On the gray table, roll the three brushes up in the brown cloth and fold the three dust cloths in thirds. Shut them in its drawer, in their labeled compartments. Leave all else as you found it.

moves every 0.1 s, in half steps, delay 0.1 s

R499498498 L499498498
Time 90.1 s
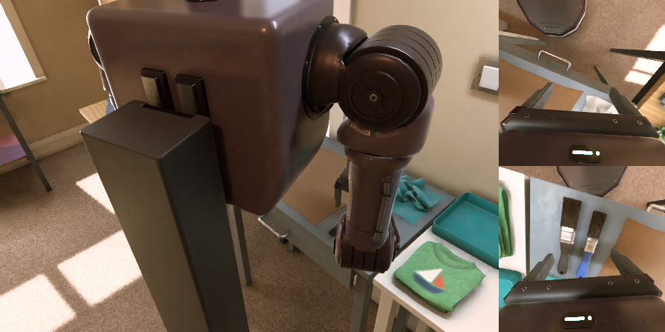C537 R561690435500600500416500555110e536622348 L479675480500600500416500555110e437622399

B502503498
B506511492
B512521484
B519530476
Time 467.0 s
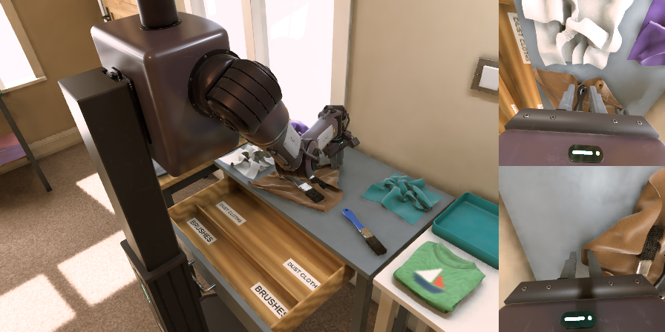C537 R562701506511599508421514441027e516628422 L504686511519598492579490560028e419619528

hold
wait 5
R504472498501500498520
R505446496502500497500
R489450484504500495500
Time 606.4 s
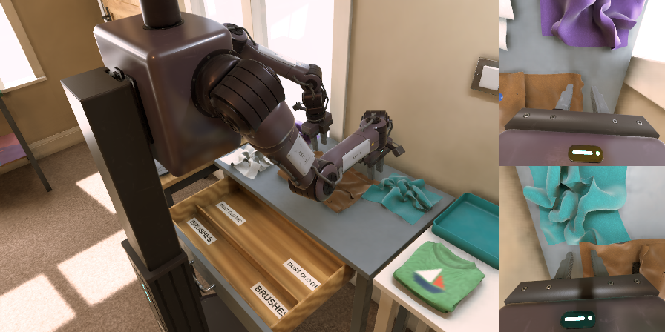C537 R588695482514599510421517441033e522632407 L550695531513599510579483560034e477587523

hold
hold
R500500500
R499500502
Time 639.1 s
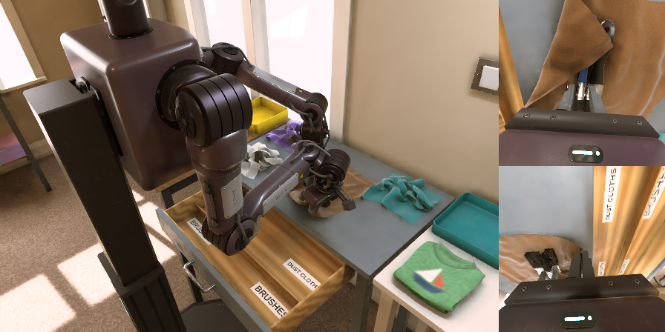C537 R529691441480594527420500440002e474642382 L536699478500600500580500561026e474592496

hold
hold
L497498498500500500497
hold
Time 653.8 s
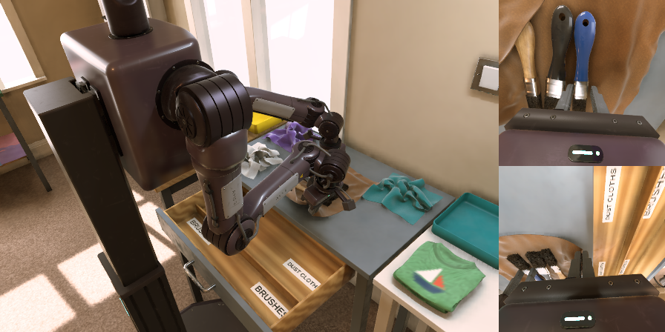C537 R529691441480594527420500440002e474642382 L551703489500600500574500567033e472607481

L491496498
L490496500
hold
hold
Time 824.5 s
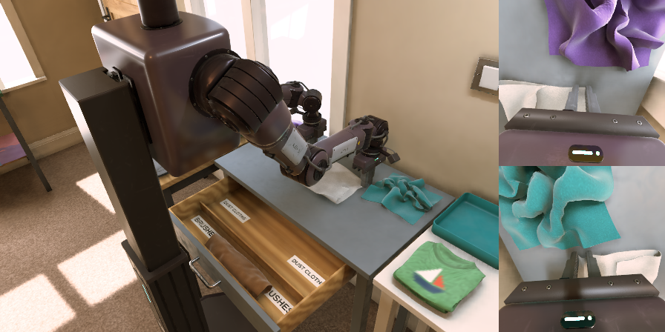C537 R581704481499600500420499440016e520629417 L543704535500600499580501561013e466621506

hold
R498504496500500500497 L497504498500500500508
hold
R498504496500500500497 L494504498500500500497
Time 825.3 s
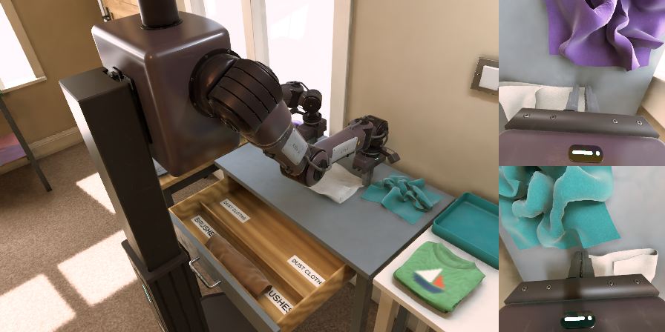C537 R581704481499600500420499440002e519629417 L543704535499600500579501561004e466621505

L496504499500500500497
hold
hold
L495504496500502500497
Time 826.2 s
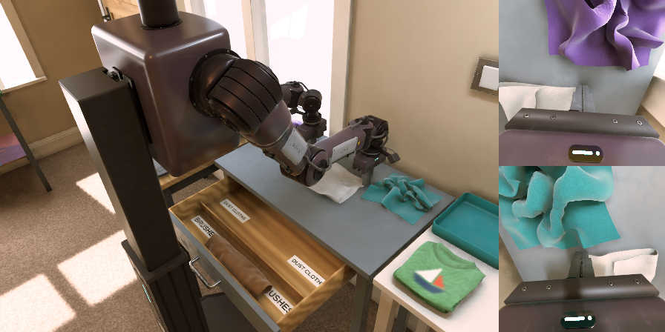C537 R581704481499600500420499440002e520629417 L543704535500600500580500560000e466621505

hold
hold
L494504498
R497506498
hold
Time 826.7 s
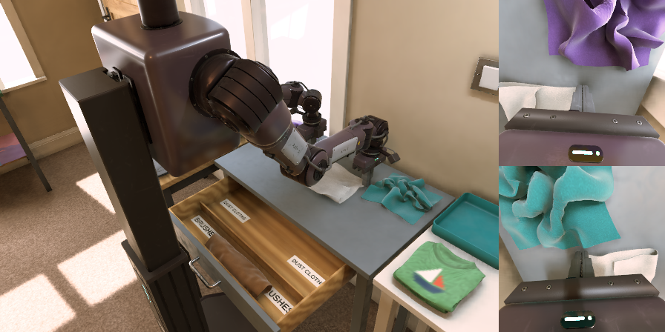C537 R581704481499600500420499440002e520629417 L543704535500600499580500560000e466621506

hold
hold
R498504496
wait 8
L496484499
L494472498502498501500
L497476498
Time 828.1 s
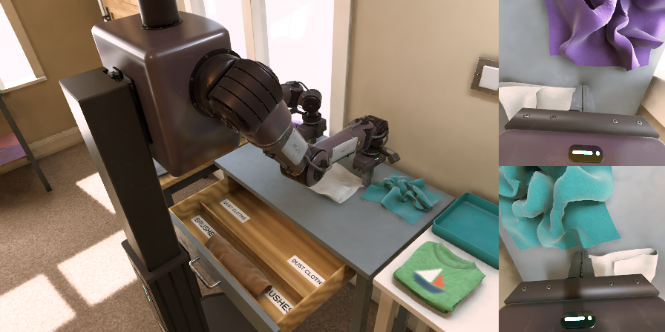C537 R581704481499600500420499440002e519629417 L543703535500600499580501560000e465621505

hold
R498498499 L500500497
hold
hold
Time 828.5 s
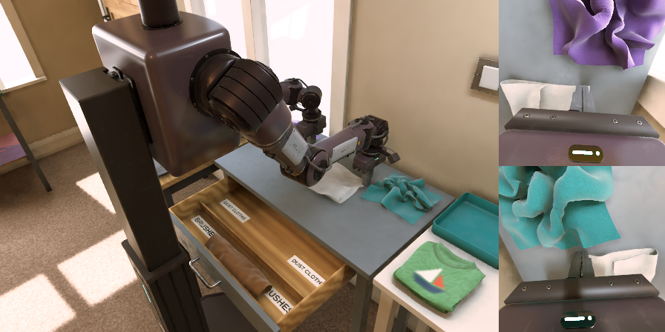C537 R581704481499600499420499440002e520629417 L543701535499600500579500561000e464622505

hold
hold
hold
hold
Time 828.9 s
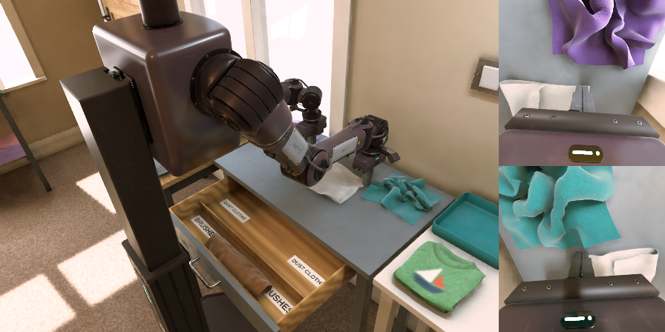C537 R581704481499600499420499440002e519629417 L543700535499600500579500561000e464622505

L497496498500500500540
L498494496499500502540
L499494494496502502540
L500494493497502500540
L499500494499500502531
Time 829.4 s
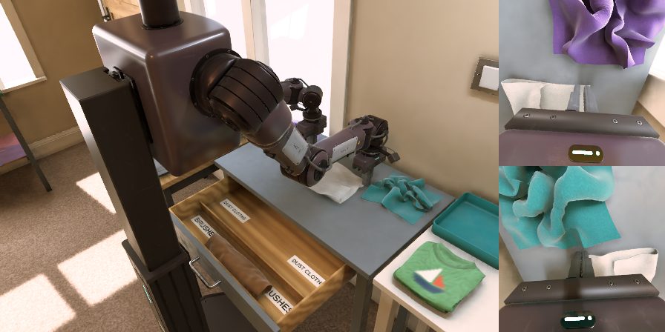C537 R581704481499600499420499440002e519629417 L543700534499600499580502560014e465622505

L497504498
L497504498
L497504498
L498504499
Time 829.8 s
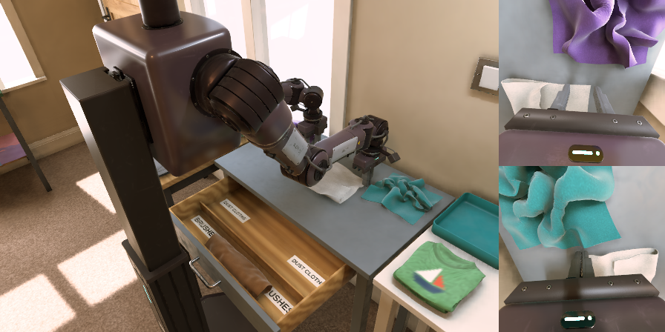C537 R581704481499600499420499440002e519629417 L543701534498600498580503560045e466621505

L498504499
L497504498
L497504498
hold
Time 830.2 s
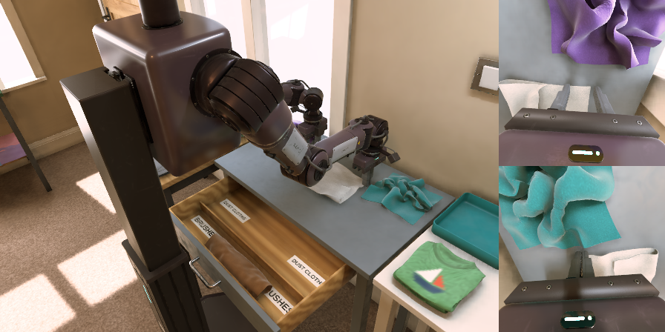C537 R581704481499600499420499440002e519629417 L543702534498600498580503560045e466621505

hold
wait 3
L495498496
hold
hold
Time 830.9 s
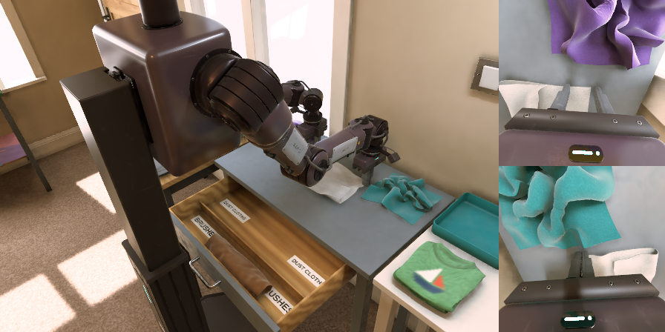C537 R581704481499600499420499440002e519629417 L543703534498600498580503560045e466621505

hold
L498498499
L498500499
L497502498
L497504498
L495506496
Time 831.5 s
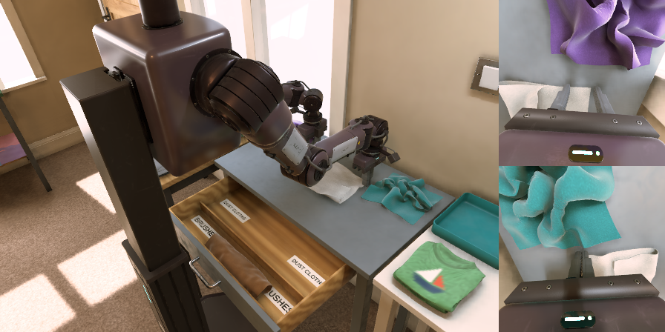C537 R581704481499600499420499440002e519629417 L543703534498600498580503560045e466620505

L497504498
L497504498
hold
hold
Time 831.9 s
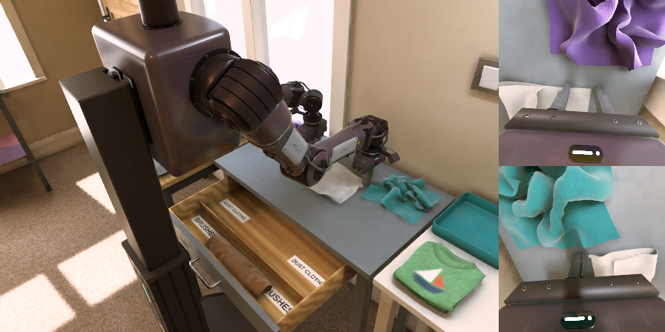C537 R580704480499600499420499440002e519629417 L543704534498600498580503560045e467620506

hold
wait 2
L497504498501500498497
hold
hold
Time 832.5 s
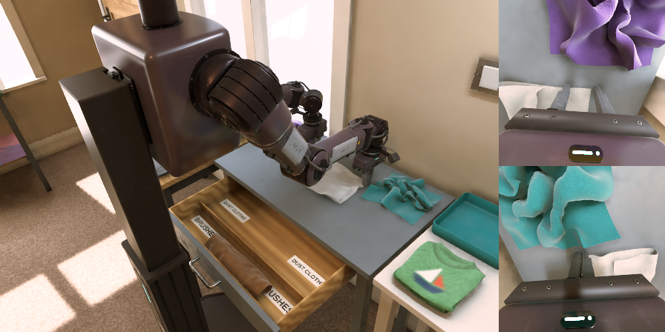C537 R581704481499600499420499440002e520629417 L543704534498600499580502560046e467620505

L495504496500500500508
L495504496500500500497
L497502498
hold
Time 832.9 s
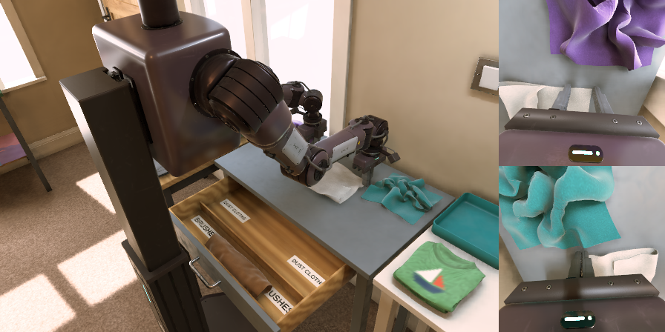C537 R581704481499600499420499440002e520629417 L543704534498600498580503560043e467620505

hold
hold
L495504496500500500497
hold
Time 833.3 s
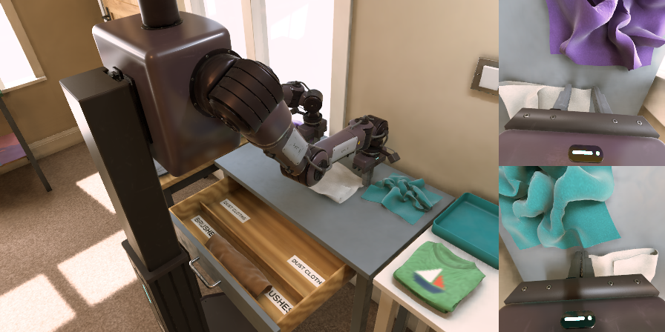C537 R581704481499600499420499440002e520629417 L543704534498600498580503560037e467620505

L497502498501500498497
hold
L495504496500500500497
hold
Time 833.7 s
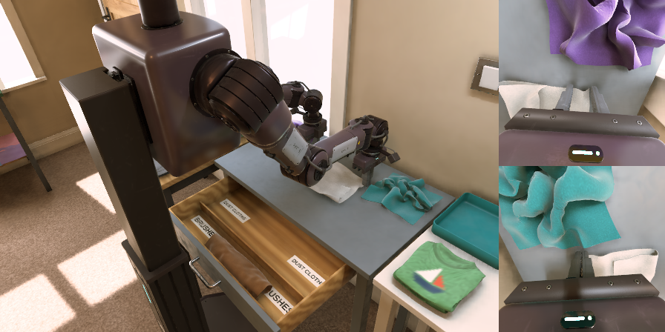C537 R581704481499600499420499440002e520629417 L543704534498600498580502560031e466620505

L497504498500500500497
hold
L497504498501500498497
hold
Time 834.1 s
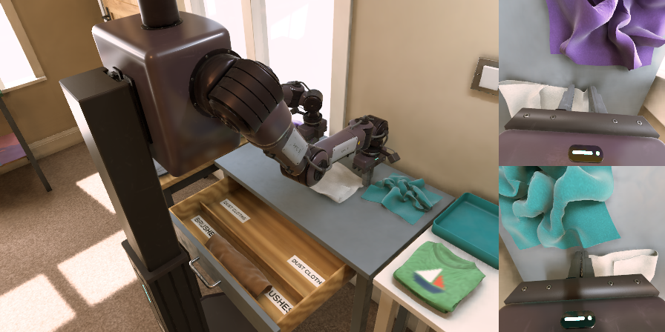C537 R581704481499600500420499440002e520629417 L543704534498600498580502560025e467620505

L495504496500500500497
hold
L497504498500500500497
hold
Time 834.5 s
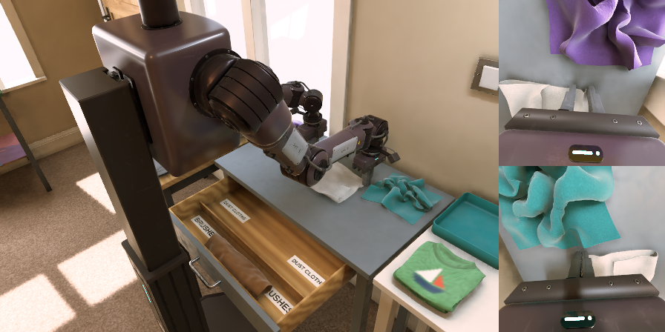C537 R581704481499600499420499440002e520629417 L543704534498600498580503560020e467620506

L495504496500500500497
hold
L497504498500500500497
hold
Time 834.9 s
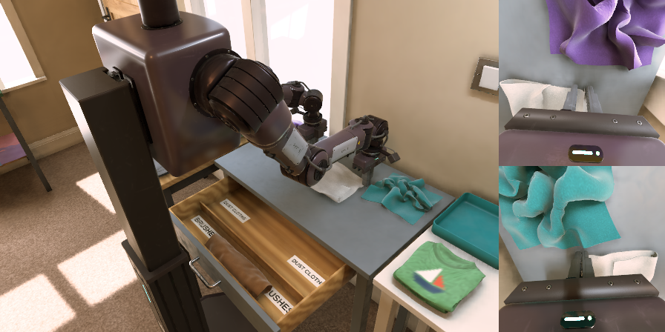C537 R581704481499600499420499440002e520629417 L543704534498600498580503560014e467620506

L495504496501500498497
hold
L495504496500500500497
hold
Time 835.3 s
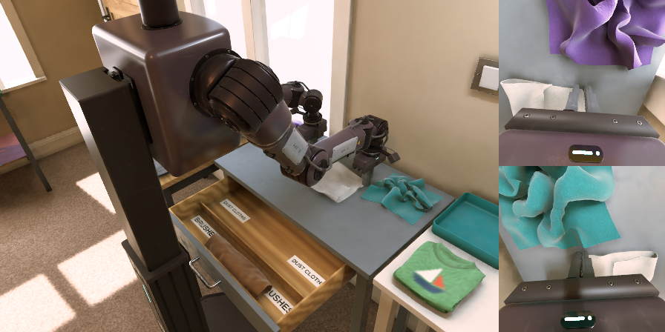C537 R581704481499600499420499440002e520629417 L543704534499600498580502560007e466620505

L495504496500500500497
hold
hold
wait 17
R495482494501500498500 L492490494501500498500
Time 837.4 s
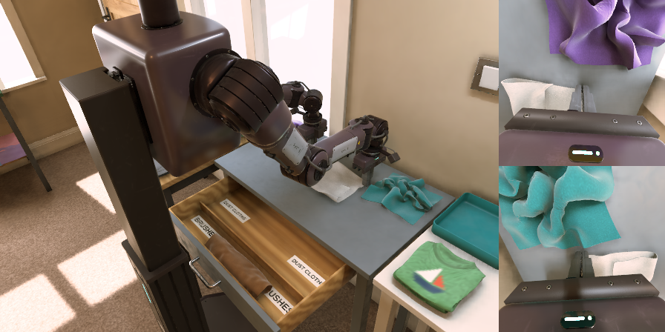C537 R581704481499600499420499440002e520629417 L543704534499600498580502560003e466620505

R490466493502500497500 L489474492504500498500
R489458492504500495500 L488460493505498496500
R487460490504500495500 L488460493504498495500
R482468487 L484470488
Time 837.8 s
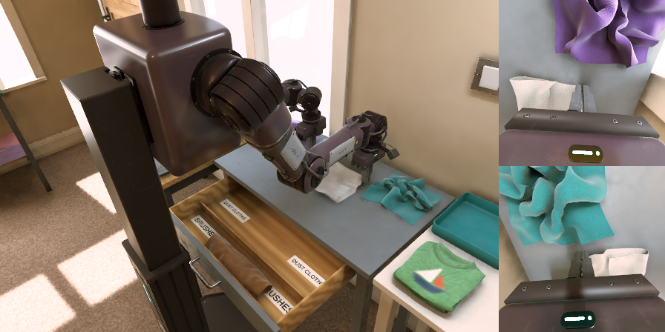C537 R579697479501600502420502440002e515633412 L541698533501600501579499561003e461626503

R479476484 L481476485
R478480483 L479480484
R476482482 L478482486501500498500
R474488478 L475488483
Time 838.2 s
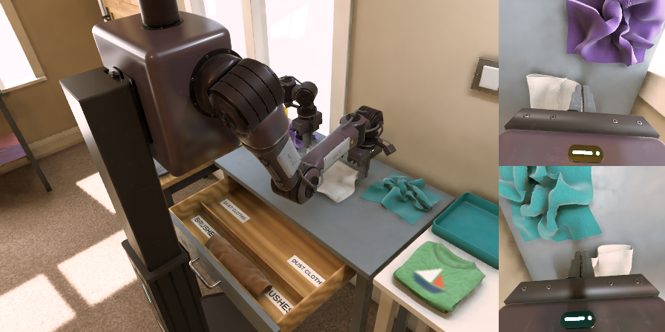C537 R575692477502600502420503440002e513635409 L538694531502600501579498561003e458629500

R471494478 L475494481
R471496478 L475496481
R471498478 L475498481
R473506479 L476504482499500502500
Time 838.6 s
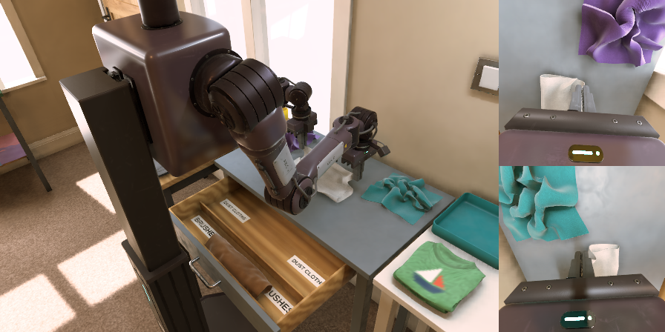C537 R570690472502600502420503440002e508638403 L533692527503600502579497561003e454633495

R476514482 L477510485
R478516483499500502500 L478514486499500502500
R478516483 L479516484498500503500
R481520485499500502500 L484520488
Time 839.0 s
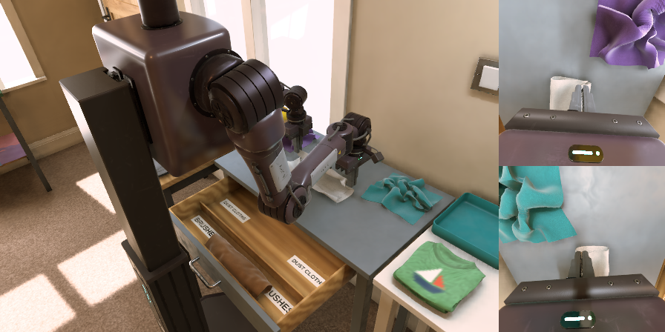C537 R564693468501600502420502440002e503640398 L527695523501600501579498561003e449636491

R487526490499500502500 L489522492
R489528494499500502500 L489524494500500503500
R489526494499500502500 L492524494
R494514495 L495514496
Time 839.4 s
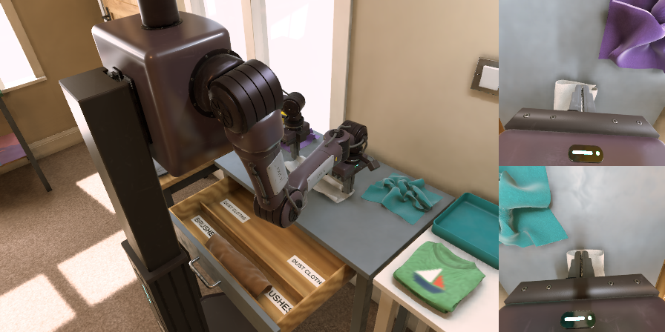C537 R561698466500600501420501440002e502641397 L525699522500600500580500561003e448636492

R498504496
hold
hold
hold
hold
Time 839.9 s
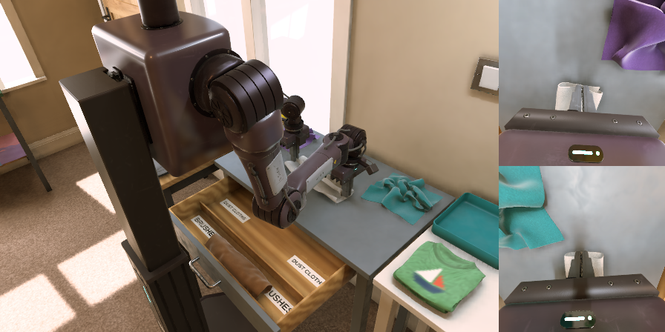C537 R561701466500600500420500440002e501641397 L525701521499600500580500561003e447636493

hold
R498498499 L500498500
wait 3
R498498499508500489500 L497498500510500487500
R500498500518500476500 L497496500518500476500
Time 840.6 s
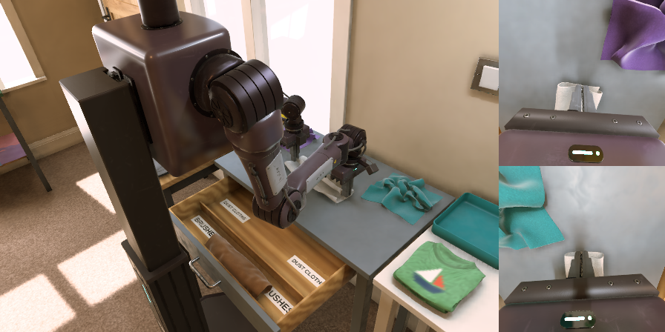C537 R561701466500600500420500440002e501641397 L525701522499600500580500561003e447636493

R497496498522500471500 L497494498521500473500
R498496496522500471500 L497494498520500470500
R500498500521500473500e474502452 L498496499520500470500
R500496500521500473500 L501496498522500471500
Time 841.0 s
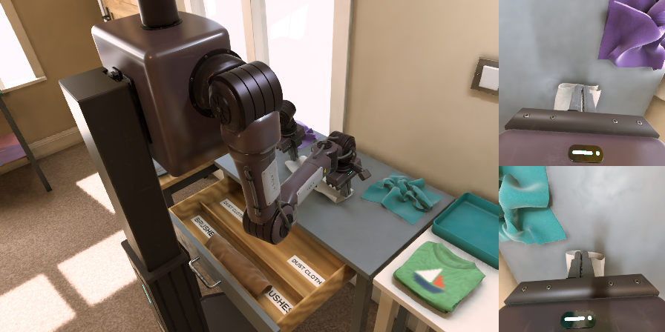C537 R561700466522596517423527442002e494642383 L525700522521596517576473558003e426636503

R500496500522502471500 L500494497522502471500
R498496499522502471500e481496455 L498492496520502470500
R500494497521500473500 L498492496520500470500
R500492497518500473500 L497492498519500475500
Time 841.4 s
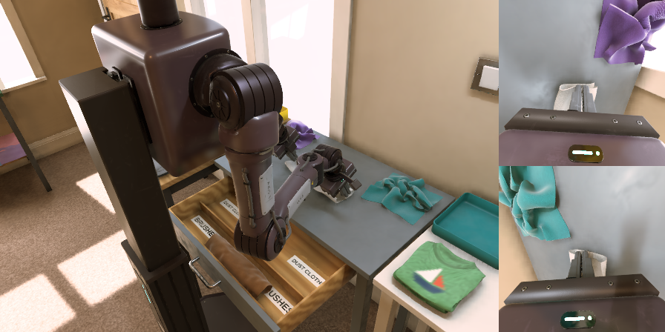C537 R561699466539587529430549448002e490642375 L525700521539587529570451553003e416631514

R498494499512500484500 L497494500512500484500
R498500499505500494500
hold
hold
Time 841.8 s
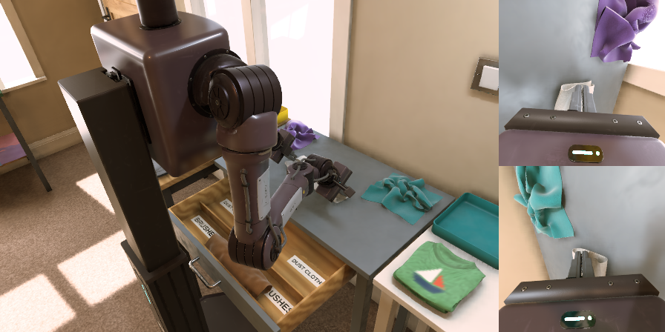C537 R560699466549579537437562453002e489641369 L525699521549579537563439548003e414626519

R500498497
hold
hold
hold
R499498494504498495500 L497498498505500494500
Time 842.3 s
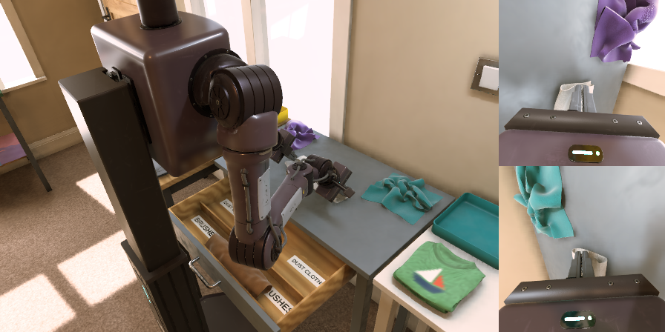C537 R561699466550579537437562453002e489641369 L525699521549579537563439548003e414626519

R497496490507498490500 L494496498508500489500
R494496488508500489500 L491496498508500489500
R496496489510500490500 L490496500510500490500
L492498501
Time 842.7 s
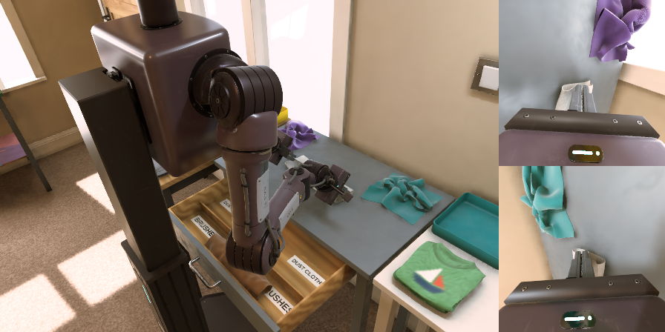C537 R560698464554573542442569456002e487640365 L523698521555573541558431544002e413625521

hold
L499498502
hold
R501498496498502499513 L499498502500498500513
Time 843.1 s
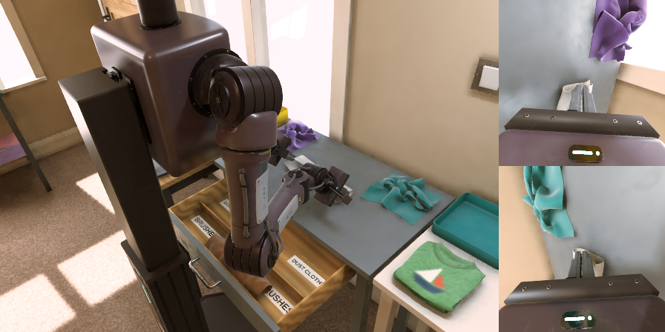C537 R560698464555572543443569457002e487640364 L523698521556572542558430543002e413625521

L497496500
R501496496498502499500 L496494502
R501496496
R498494496 L500494497
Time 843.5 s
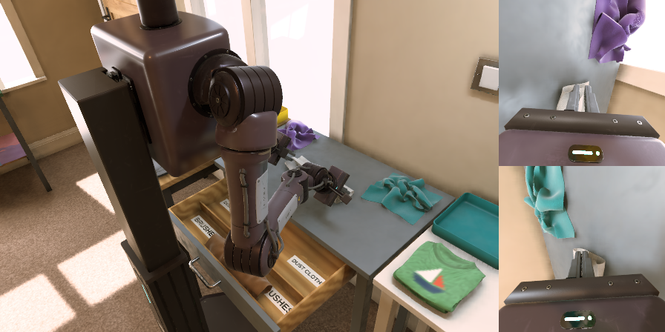C537 R560698464556572541443569457014e487640365 L523698522555572542557430544015e412624521

L499494494
R492496494 L495494494
R481488485498500503500 L481488485498500503500
R471482475495500506500 L467482477495500506500
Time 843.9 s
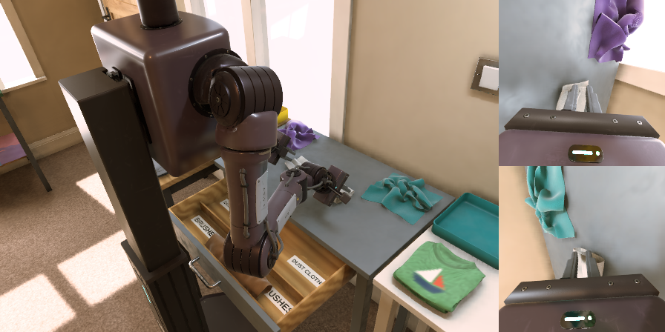C537 R559697463555572541442569456015e486640364 L522697521555572542557431544015e412624521

R471480473490500513500 L464480475490500513500
R474480478485500519500 L470480477485500519500
R479478481483500522500e499504512 L473480479483500522500
R481478483483500522500e502506517 L476480479483500522500
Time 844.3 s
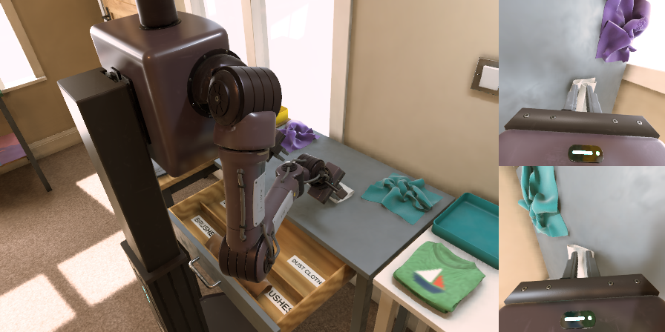C537 R552692457545583533434556450015e485639361 L514692515545583534566444550015e405624520

R483478482482500524500 L481476483482500524500
R488474483481502525500 L484472488481500525500
R491474486481502525500 L483474492481498525500
R491476488483500522500 L485478493483498525500
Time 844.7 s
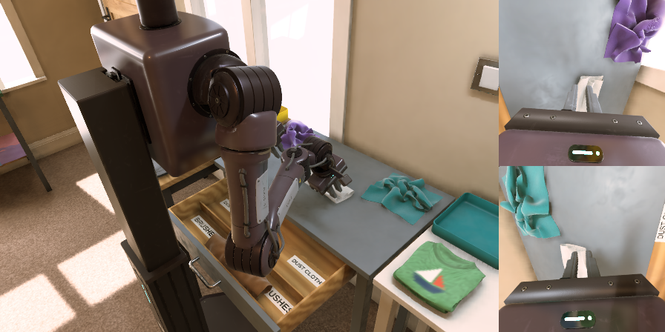C537 R549687455531592522426538445015e487640364 L511687513531592523573461556015e405633505

R492480491487500518500 L486484492487500520500e583538377
Le552514439
hold
hold
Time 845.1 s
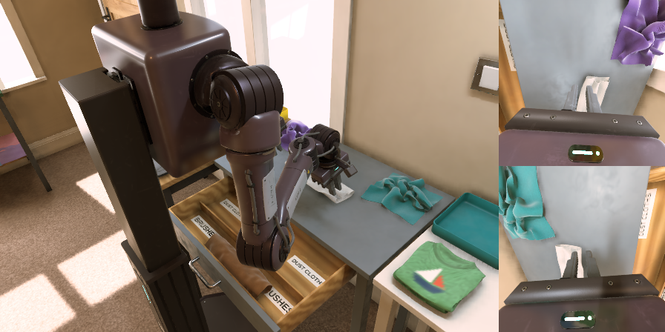C537 R548684453521597515423526442015e492641368 L509684512521596516577474558015e418642481

hold
hold
hold
R501500498 L501500496
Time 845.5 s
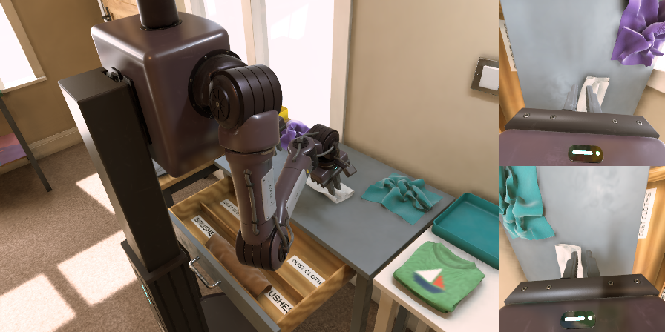C537 R548684453521597515423526442015e492641368 L509684512521596516577474558015e419642481

hold
hold
hold
R509506514496500505513 L517506508496500505514
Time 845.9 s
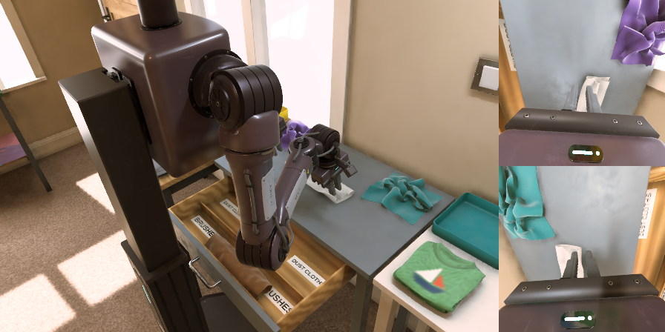C537 R548684453521597515423526442015e492641369 L509684512521596516577474558015e418642481

R521514531492500511500 L536514515492500511500
R529518542490500513500 L547518518489500512500
R527516541493498512500 L545516517490500513500
R525514537493498512500 L541514516492500511500
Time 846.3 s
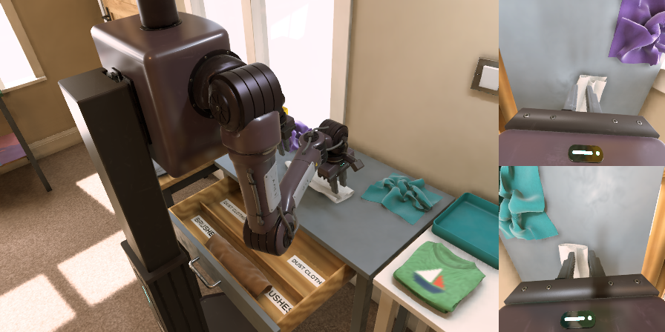C537 R554688461512599509421515441028e497642383 L518688516512599509579485560029e435642480

R521512536492500511500 L538512513492500511500
R522512537492500511500 L539514515492500511500
R525516537492500511500 L541514516492500511500
R520520530493500510500 L533520513493500510500
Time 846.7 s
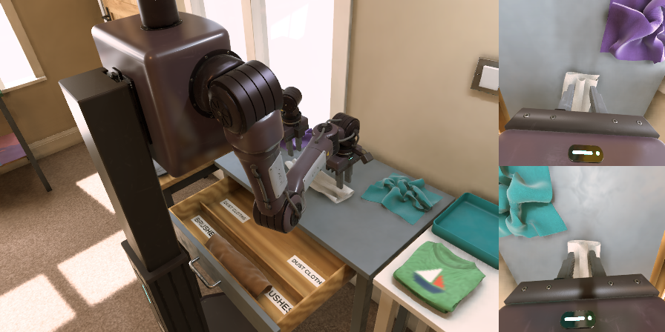C537 R559691469504600503420505440028e502641394 L526691519504600503579495561029e445639484

R513524522495500506500 L527524508495500506500
R511526518495500506500 L521526506496500505500
R509524517495500506500 L518522506496500505500
R506514512 L511514506498500503500
